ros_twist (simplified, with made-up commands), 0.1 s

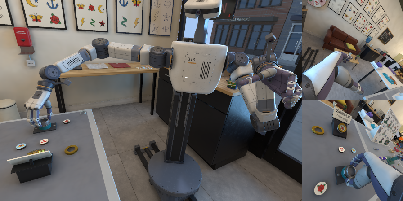R 386 -723 44, 0 0 -100, 99 -15 0, 46, tips 15 17 124, 24 78 126, 7 78 126, -10 40 66, -22 39 60. L 560 68 328, 52 -80 -28, -84 -53 -4, 96, tips 15 12 123, 21 -106 124, 4 -106 125, -13 -107 122, -28 -104 102. Base. Camera 969 -234 449, -91 -1 -41, -4 100 7

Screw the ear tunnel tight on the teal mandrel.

right_twist: {linear: {x: 0.005, y: 0.000, z: 0.002}, angular: {x: -0.04, y: -0.01, z: 1.53}}
right_gripper: {position: 0.046}
right_thumb: {thumb_x: 0.000, thumb_y: 0.000, thumb_z: 0.000}
right_index: {index_x: 0.000, index_y: 0.000, index_z: 0.000}
right_middle: {middle_x: 0.000, middle_y: 0.000, middle_z: 0.000}
right_ring: {ring_x: 0.000, ring_y: 0.000, ring_z: 0.000}
right_little: {little_x: 0.000, little_y: 0.000, little_z: 0.000}
left_twist: {linear: {x: 0.000, y: 0.000, z: 0.000}, angular: {x: 0.00, y: 0.00, z: 0.00}}
left_gripper: {position: 0.096}
left_thumb: {thumb_x: 0.000, thumb_y: 0.000, thumb_z: 0.000}
left_index: {index_x: 0.000, index_y: 0.000, index_z: 0.000}
left_middle: {middle_x: 0.000, middle_y: 0.000, middle_z: 0.000}
left_ring: {ring_x: 0.000, ring_y: 0.000, ring_z: 0.000}
left_little: {little_x: 0.000, little_y: 0.000, little_z: 0.000}
cmd_vel: {linear: {x: 0.000, y: 0.000}, angular: {z: 0.00}}
